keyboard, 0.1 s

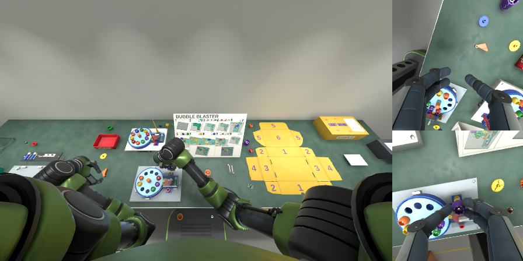R -154 712 258, 5 100 0, 100 -5 -7, 18, tips 0 -18 146, 12 17 146, -12 17 147. L -480 651 192, 0 100 0, -34 0 94, 27, tips 0 23 146, 12 -21 147, -12 -21 147. Base. Head 0 54. Camera 1565, 0 81 58, 100 0 0

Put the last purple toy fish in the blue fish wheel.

R> a23 f2 s3 q1 x15 L> x1
